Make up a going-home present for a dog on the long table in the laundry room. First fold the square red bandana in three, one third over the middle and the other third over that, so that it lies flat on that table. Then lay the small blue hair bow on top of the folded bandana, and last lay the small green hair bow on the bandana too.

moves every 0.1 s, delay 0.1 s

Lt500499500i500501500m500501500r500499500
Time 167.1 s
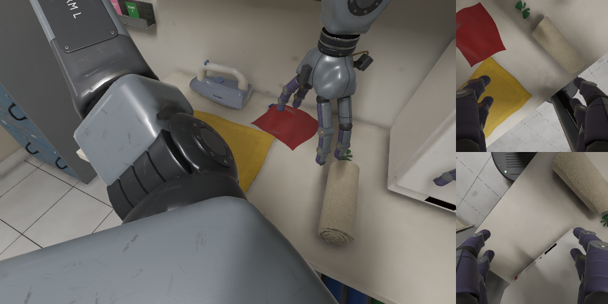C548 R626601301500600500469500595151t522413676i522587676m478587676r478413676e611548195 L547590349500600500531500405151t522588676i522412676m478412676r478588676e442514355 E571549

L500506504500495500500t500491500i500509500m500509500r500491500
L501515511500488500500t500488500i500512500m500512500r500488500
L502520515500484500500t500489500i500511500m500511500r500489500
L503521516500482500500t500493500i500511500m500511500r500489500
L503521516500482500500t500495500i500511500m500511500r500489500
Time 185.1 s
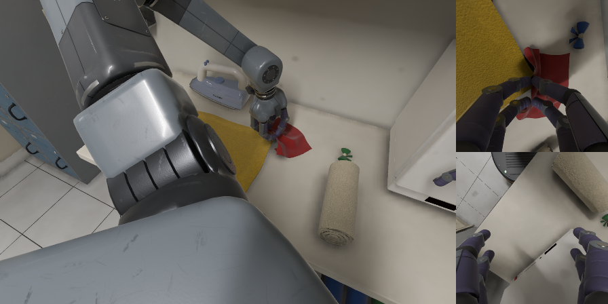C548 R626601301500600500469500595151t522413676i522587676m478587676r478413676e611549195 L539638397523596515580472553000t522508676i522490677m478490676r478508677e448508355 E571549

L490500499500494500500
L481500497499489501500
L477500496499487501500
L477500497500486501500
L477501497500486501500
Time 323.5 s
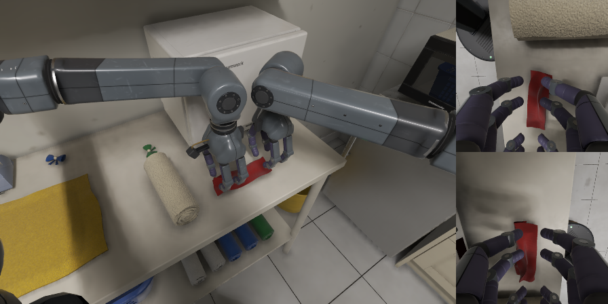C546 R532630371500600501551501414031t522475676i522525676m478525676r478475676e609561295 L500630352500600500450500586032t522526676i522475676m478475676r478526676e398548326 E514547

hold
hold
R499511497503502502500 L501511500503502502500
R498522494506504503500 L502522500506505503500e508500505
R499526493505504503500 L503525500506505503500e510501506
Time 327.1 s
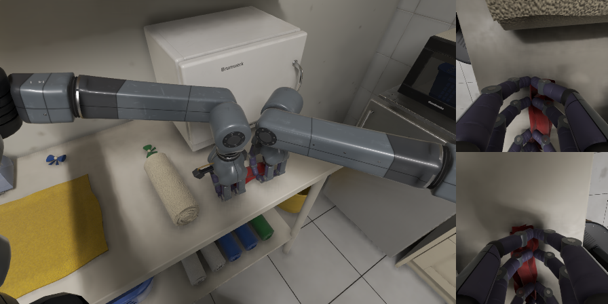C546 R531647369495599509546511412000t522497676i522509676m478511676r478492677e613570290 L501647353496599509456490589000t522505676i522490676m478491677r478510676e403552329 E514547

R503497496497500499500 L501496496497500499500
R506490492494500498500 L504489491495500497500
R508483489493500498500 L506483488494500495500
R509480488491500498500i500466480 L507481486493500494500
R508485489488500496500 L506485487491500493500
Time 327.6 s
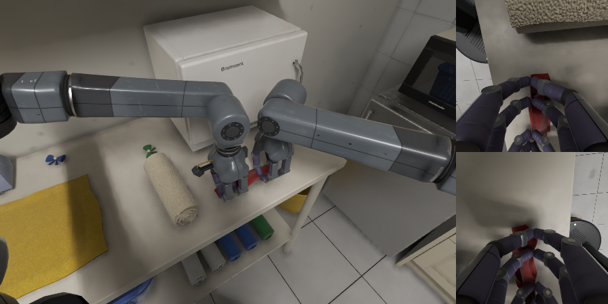C547 R533643365497600502546503411000t522497676i522509676m478511676r478493677e614567289 L502643349500600503455497590000t521505676i522490676m478491677r478510676e401552327 E514547

R506490492486501495500 L504491491488500492500i500535480
R505493493485501494500e482490515 L504493494486500491500
R505493493484500494500e480493515 L504494493486499491500r500465480e492506493
R506492492484500494500e480497513 L504493491487499491500
R505493492486500495500e482498511 L504493491488500491500
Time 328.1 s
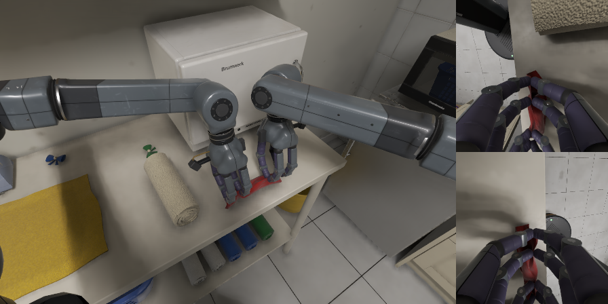C547 R537637359505597476544476413000t522497676i522509676m478511677r478493677e607563295 L506637342516597481456524587000t521505676i522490676m478491677r478510676e396555324 E514547

R503496495492500497500e489498507 L502497495492500495500
R501499499 L501499499497500498500
hold
hold
L500500499
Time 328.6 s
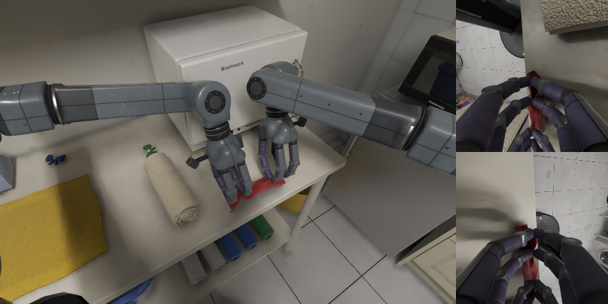C547 R538635357510593464543463417000t522497676i522509676m478511677r478493676e602562298 L507635340524592470459538583000t521505676i522490676m478491677r478510676e394557322 E514547

hold
hold
hold
hold
hold
hold
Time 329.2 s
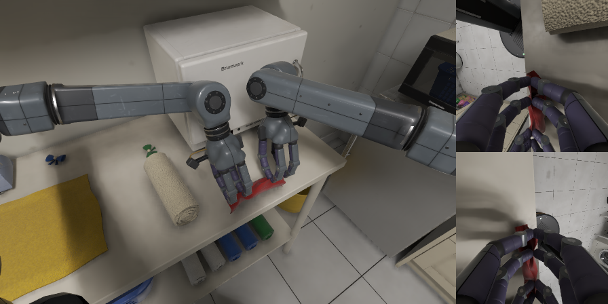C547 R538635357510593464543463417000t522497676i522509676m478511677r478493676e602562299 L507635340524592470459537583000t521505676i522490676m478491677r478510676e394557322 E514547

hold
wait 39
R500499500
R501495499499500499500 L500497499499500500500
R501491499498500499500 L500494499498500499500
R500489500497500499500e495493503 L500492499498500499500
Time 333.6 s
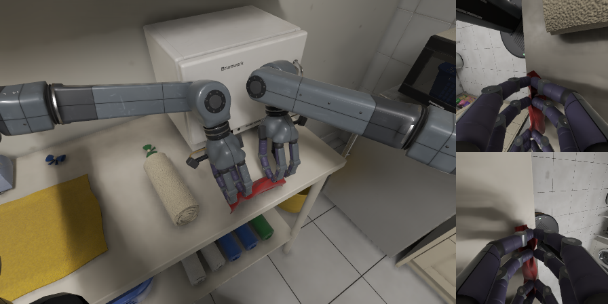C547 R539634356510592463542462418000t522497676i522509676m478511677r478493676e602562299 L507634340524592470459538583000t521505676i522490676m478491677r478509676e394557323 E514547

R500490500e495490504 L500493499498500499500
R501494500499500499500e498492502 L500496500
hold
hold
hold
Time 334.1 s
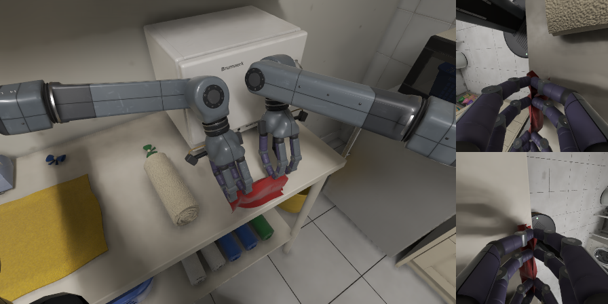C547 R539630356512591460542459419000t522497676i522509676m478511677r478493676e601559300 L507631339525591467460540582000t521505676i522490676m478491677r478509676e393557322 E514547

hold
hold
hold
R501501500
hold
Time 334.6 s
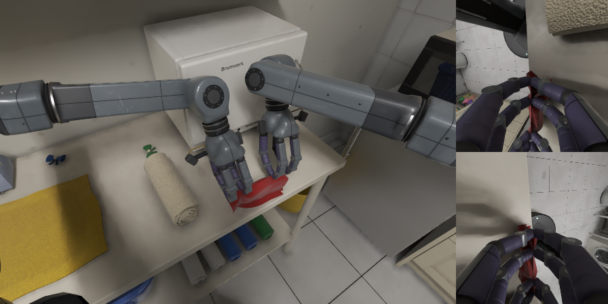C547 R539630356512591460542459419000t522497676i522509676m478511677r478493676e601559300 L507632339525591467460540582000t521505676i522490676m478491677r478509676e393557322 E514547

hold
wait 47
R501499498 L500500498
R505499491504498502500 L505500491502499501500
R509500485508496504500 L510500483505497503500
R510506484510496505500 L513501478507497505500
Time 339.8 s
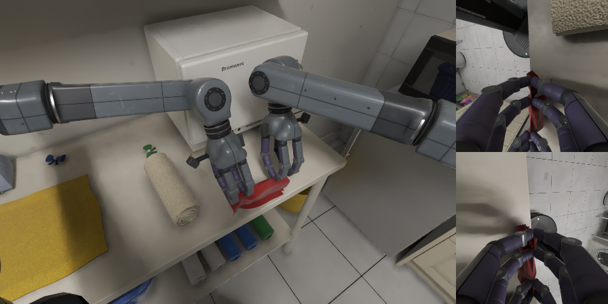C547 R541630354511593465544464418000t522497676i522509676m478511677r478493676e605559297 L509632337524592470458538582000t521505676i522490676m478491677r478509676e394557322 E514547

R508513487512497505500 L513504479508497506500
R504519493512498505500 L508513487510496508500
R500523497511498505500 L503522496511496509500e518492512
R499524499511499505500 L501524500511497509500
R500521499510499505500e515507484 L500523500510498509500
